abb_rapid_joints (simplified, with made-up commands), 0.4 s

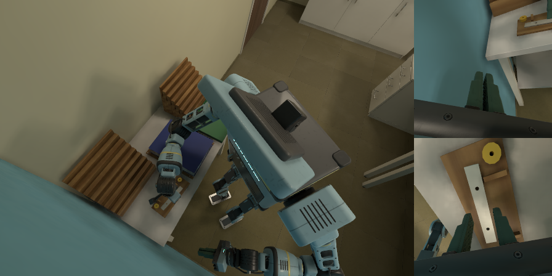R joints 52 23 -61 99 46 -99 36, 402 -100 45, -1 0 -100, 41 -91 0, 32. L joints -9 39 -14 131 30 -31 139, 371 194 118, 75 -51 -43, -66 -48 -57, 4. Torso joints 498. Base. Camera 400 170 1126, -26 -41 -87, -90 44 6
T_ROB_R: MoveAbsJ [51.8,22.9,-61.1,99.5,45.6,-99.3,36.2], v10, fine, tool0;
T_ROB_R: g_MoveTo 32.1;
T_ROB_L: MoveAbsJ [-9.3,39.5,-13.5,130.9,30.1,-31.1,139.5], v10, fine, tool0;
T_ROB_L: g_MoveTo 3.5;
Set_torso [497.6];
Set_base [0.0,0.0,0.0];

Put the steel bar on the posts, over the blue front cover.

T_ROB_R: MoveAbsJ [50.8,22.7,-61.8,97.4,44.2,-96.8,35.2], v50, fine, tool0;
T_ROB_L: g_MoveTo 6.8;
Set_base [0.0,-0.2,0.0];
